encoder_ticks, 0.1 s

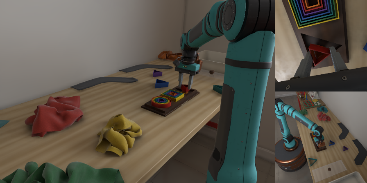R joints 69 2 109 0 69 40, 272 -559 50, 0 0 -100, 94 -33 0, 42. Camera 161 527 462, 29 -87 -39, -94 -33 3
2838,2072,3290,2052,2828,2503,42

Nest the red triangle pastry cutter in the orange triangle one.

2838,2078,3304,2052,2809,2502,39
